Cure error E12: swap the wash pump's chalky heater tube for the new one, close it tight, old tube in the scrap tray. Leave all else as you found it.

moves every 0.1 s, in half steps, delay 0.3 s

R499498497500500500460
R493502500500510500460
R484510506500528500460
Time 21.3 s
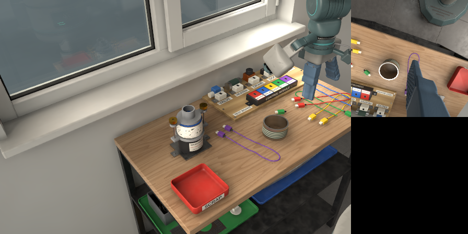C537 R584631435500600500418500443090e589499367

R459516519500550500460
R432518535500568500484
R405516546500580500500
R390514553500586500500
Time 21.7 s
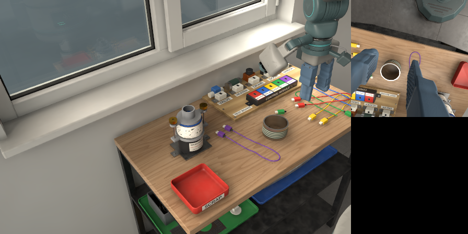C537 R581633437500600500409500459050e587501370

R385510556502586500500
R383508557502584500500
R384506558502584500500
R382506559503584501500
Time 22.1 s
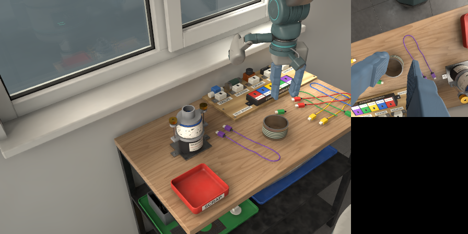C537 R560637448501600499401501517034e576509379

R384508559503584501500
R385510558501584502500
R389514555501586501500
R398518552502584501500
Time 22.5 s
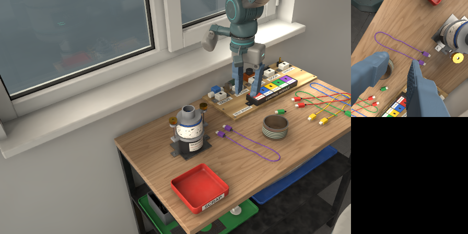C537 R536639461501600499428501569034e564520387

R423522539503574499500
R453522523504558501500
R479516509504536501500
hold
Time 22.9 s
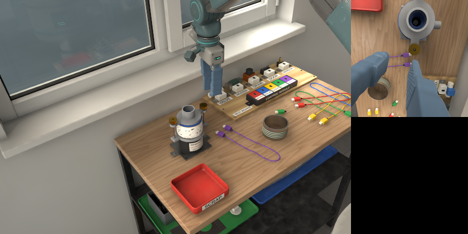C537 R515643471501600499478501597034e553536395

hold
hold
R500498498
hold
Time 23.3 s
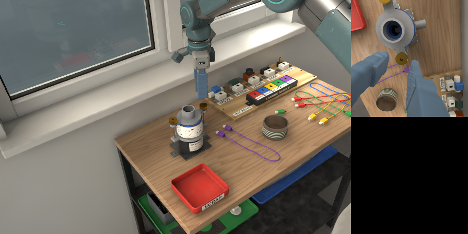C537 R512645473500600500493500600034e551539395

R502504498502506500500
R506516498506516500500
R510524499508524500500
R510526498510528500500
R508522500510524500500
R506518497508518499500
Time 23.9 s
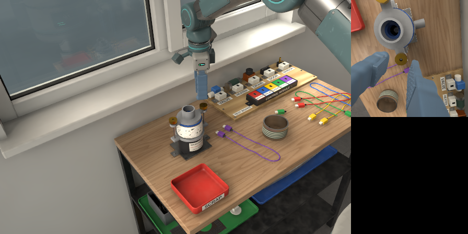C537 R513648473500600503500497600034e551539395

R506510497506512499500
R504506497504508499500
R502508500502506500500
R501514498
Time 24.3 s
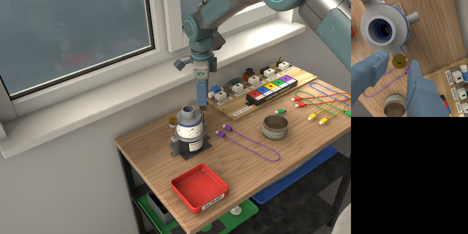C537 R514653473501600508516492598034e551538395

R501518498
R501520496
R500518494
R500510492
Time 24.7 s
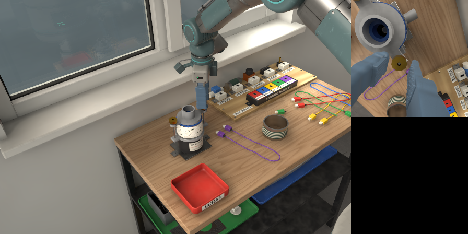C537 R515655473502600509520491598034e550539395

R500502494
hold
hold
R499498498500500500465
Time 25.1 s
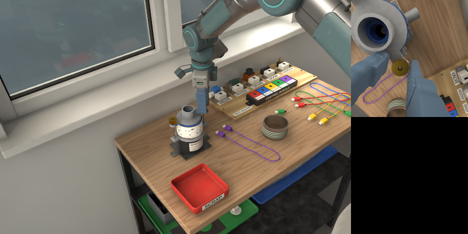C537 R515659472502600509519491598034e550541396

hold
hold
R501496498
hold
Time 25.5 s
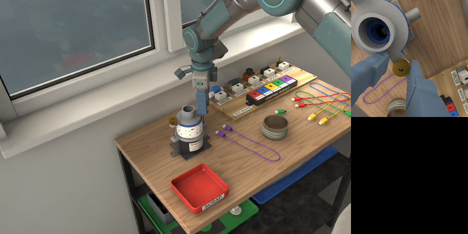C537 R514659472502600509519491598026e550541396

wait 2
R502496499500496500500
R498496499500474500500
R496496499500446500500
R491496498500412502500
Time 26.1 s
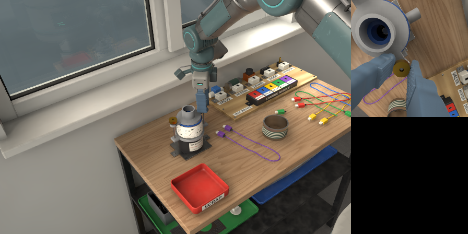C537 R514659472502600509519491598025e550541396

R490496495500390502500
R489496493502380502500
R490496491501380502500
R492496489502380501500
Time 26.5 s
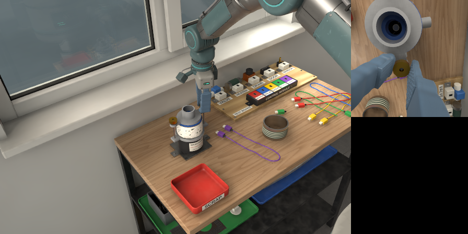C537 R513659472497600508466491594025e551540396

R493496486502380501500
R496496485500380503500
R500496485499380503500
R503496485500380502500
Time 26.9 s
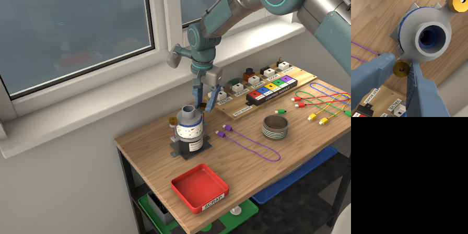C537 R511659470492600504407491536025e551541397

R506496486500380502500
R509496487500380502500
R509496489499380502500
R511496491499380502500
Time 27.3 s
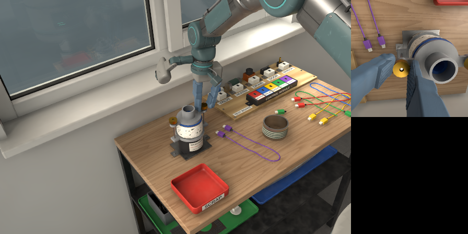C537 R511659467492600496411491455025e551542397

R513496494499380501500
R514496496498380501500
R515496499498380501500
R514496503498380500500
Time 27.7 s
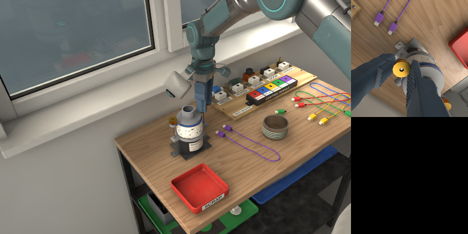C537 R513659465498600492475491404025e551544398

R514496503498380500500
R513496506501380498500
R511496509501380498500
R507496510501380499500
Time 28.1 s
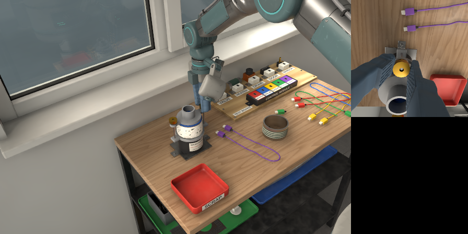C537 R516659466504600492556491418025e550545398

R505496511500384500500
R505496511500402500500
R503496507502426500510
R504496504502460500505
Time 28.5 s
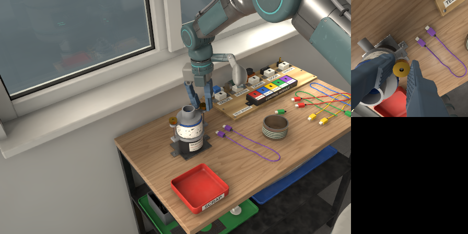C537 R517659468509600498599491487025e549544397

hold
R499498496500498500500
hold
hold
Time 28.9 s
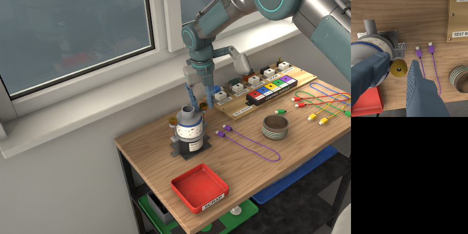C537 R518658470509600502597491522030e549543397

R501498496500506500500
R501498494499528504500
R501498490499554508500
R499498486501586508500
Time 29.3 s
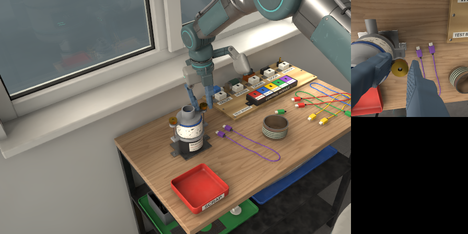C537 R518658470509600502597491521030e549543397

R498496484500608504500
R495496483497620496500
R492496484495622493500
R487500485494622495500
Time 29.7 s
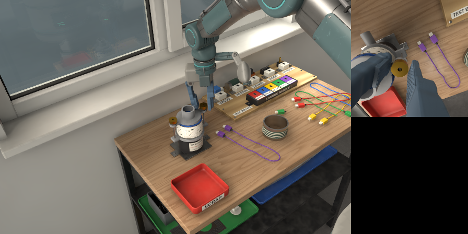C537 R518659467505600499594495467030e551542397

R487498488499620499500
R486498492500620500500
R485496495500622500500
R484498500500622500500
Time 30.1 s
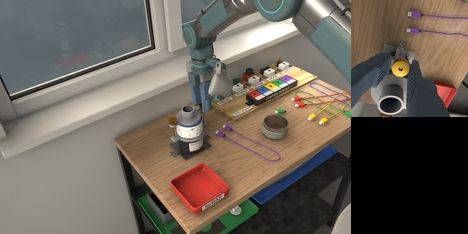C537 R515659465503600492536491407030e550544398

R484498504502622500500
R487496507502622499500
R489496509500622500500
R491496511500620500500
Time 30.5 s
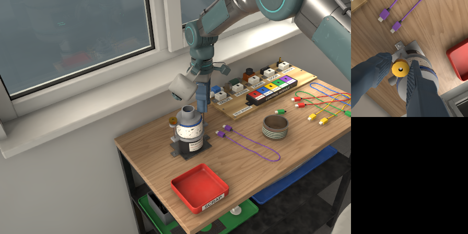C537 R512659465496600493452492412030e551543398

R494498513501620498500
R498498512501622498500
R500498514502622498500
R505498514502622500500
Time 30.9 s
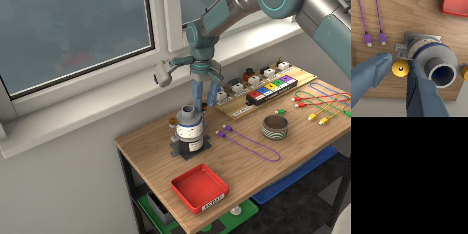C537 R510659468493600498402493479030e551542397

R508496512502620499500
R512496510499622498500
R514496507499622498500
R515498504497622498500
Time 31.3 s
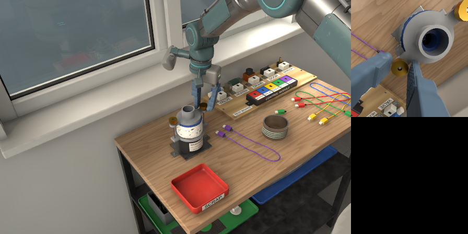C537 R511659471494600504421493561030e551542397

R517498501497618496500
R515498499499600498500
R510498496502576498500
R505496495504542497500
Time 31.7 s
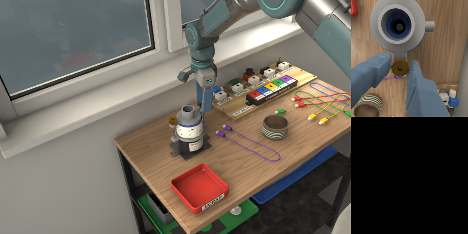C537 R514659473499600505495495600030e551543397

R500496494502514499470
R500498494
R501498496500500500500
hold
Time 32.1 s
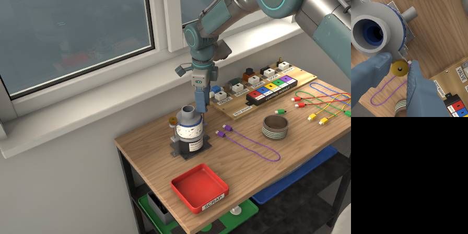C537 R515659472502600506530494595030e550542397

hold
hold
hold
hold
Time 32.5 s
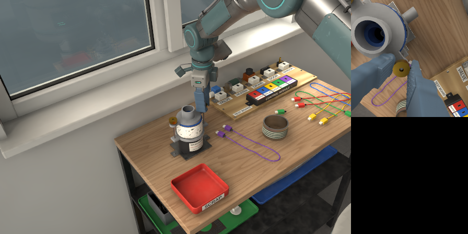C537 R515659472502600506530494595025e550542397

R503496497
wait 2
R499494498500472500500
R497494497500442500500
R493494498500412500500
R491494495500392500500
R490494492500380500500
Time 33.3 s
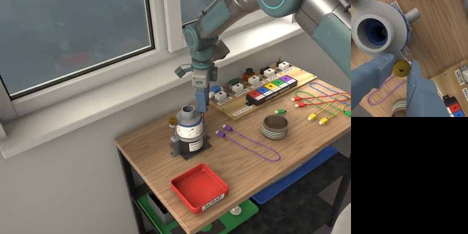C537 R514659472501600506512494599025e550541396

R490494490500376502500
R492494488499376502500
R495494486499376502500
R497494484500378500500
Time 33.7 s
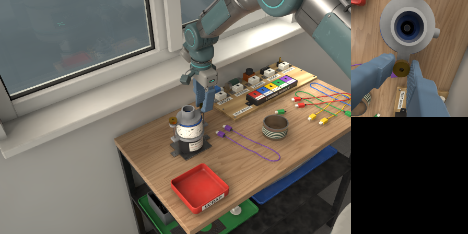C537 R512659471496600505437494577025e550541396

R500494484501378502500
R504494484499378502500
R505494484498376502500
R508494485500376502500
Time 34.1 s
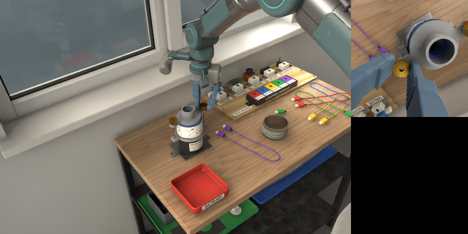C537 R511659469494600501400494502025e551541397

R511494487499378502500
R512494489499378502500
R514494492499378499500
R516494495499378498500
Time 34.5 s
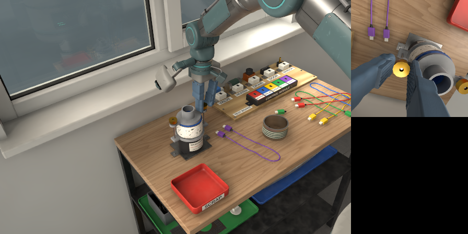C537 R512659466495600496434494425025e551542397

R516494497500380500500
R514494500500378500500
R514494503500378500500
R513494506500378500500
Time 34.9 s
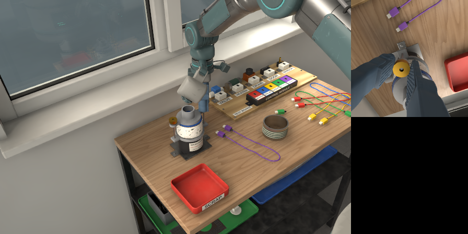C537 R514659465500600494514494401025e551542397

R512494507500380500500
R509494508503380500500
R507494510503382501500
R506494508502400499500
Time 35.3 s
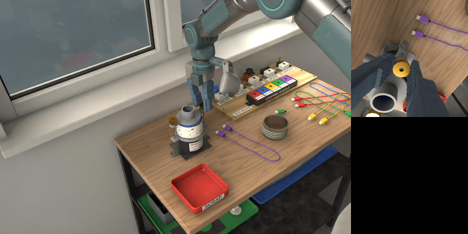C537 R517658467505600496585494447025e550543397

R505494505500424500510
R506494502500458500505
R504496498502484500500
R497498495
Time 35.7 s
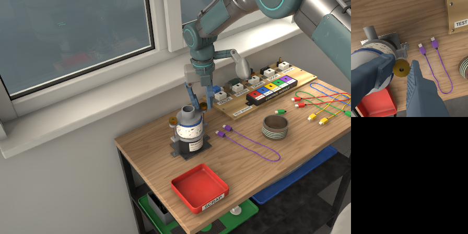C537 R517658469506600501599494515026e550542397

R499498496500504500500
R501498496500528502500
R501498492499556506500
R500498486499586506500
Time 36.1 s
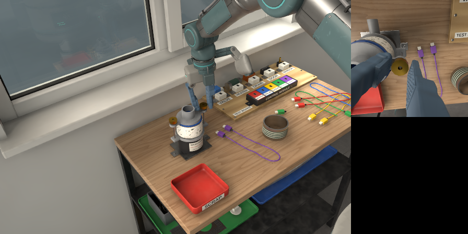C537 R518658469506600501597494522030e550542397

R498496482500608502500
R495498483500620498500
R492498484496622495500
R488498486496622498500
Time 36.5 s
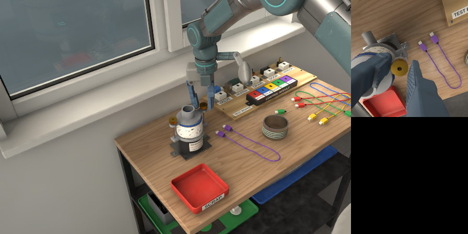C537 R518658467503600499594497467030e551541397

R486496489499620499500
R486496492500620500500
R485496495500622500500
R486498500500622500500
